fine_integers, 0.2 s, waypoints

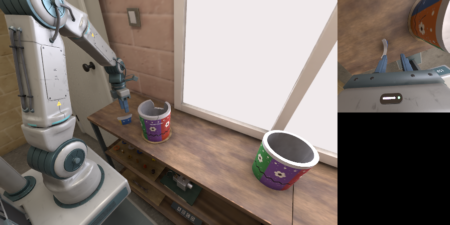R 406 157 123, -3 -5 -100, -22 -97 6, 38. Camera 35 -432 579, 63 50 -60, 61 -80 -2
40622,15665,12333,30651,-3414,-413,3774

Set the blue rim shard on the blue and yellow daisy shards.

40708,17787,9166,30320,-6678,-261,3774
